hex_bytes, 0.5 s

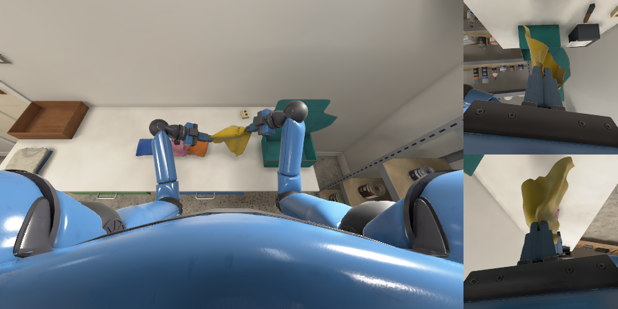R 80 564 415, -58 77 26, 0 32 -95, 2. L -104 626 405, 83 55 14, 0 -24 97, 4. Base. Head 0 63. Camera 872, 0 89 46, 100 0 0

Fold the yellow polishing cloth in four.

89D87C8DF77A76A861F1968689365D7539C18E3FFF800800800800800
